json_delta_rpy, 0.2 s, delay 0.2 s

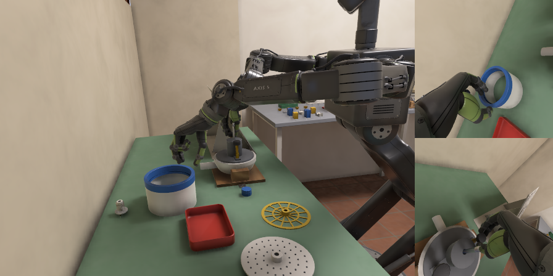R 498 19 144, 0 1 -100, 60 -80 -1, 19, tips 14 28 124, 24 63 125, 6 62 126, -10 40 66, -21 39 59. L 634 288 153, 16 19 -97, -91 40 -7, 35, tips 15 -22 124, 24 -72 125, 6 -71 126, -10 -40 66, -22 -39 60. Base. Camera 535 1030 457, 5 -95 -31, -100 -3 -7

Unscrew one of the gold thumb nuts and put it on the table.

{"right": {"position": {"x": 0.8, "y": 0.0, "z": -0.4}, "rotation": {"roll": 0.0, "pitch": -0.1, "yaw": 22.0}, "grip": 0.02, "thumb": {"thumb_x": -0.4, "thumb_y": -1.5, "thumb_z": 1.2}, "ring": {"ring_x": 0.1, "ring_y": -0.1, "ring_z": -2.7}, "little": {"little_x": 0.6, "little_y": 0.0, "little_z": -1.7}}, "left": {"position": {"x": -0.1, "y": -0.5, "z": 0.2}}}
